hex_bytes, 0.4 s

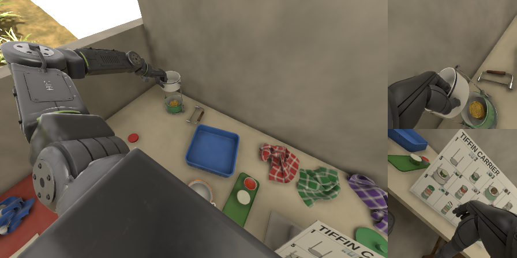R 333 557 -295, 0 100 0, 57 0 82, 81, tips 13 -10 103, 18 89 104, 3 90 105, -11 90 102, -24 88 86. L -166 449 609, 9 99 9, -78 13 -62, 0, tips 15 -33 104, 18 -44 106, 4 -40 104, -11 -39 102, -22 -43 91. Base. Head 35 55. Camera 1474, 0 82 57, 100 0 0

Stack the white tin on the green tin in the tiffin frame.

80080080080080080000080080080080080080080080080080080080080080080080480D86F800800800FFF800800800800800800800800800800800800800800800800800800800800
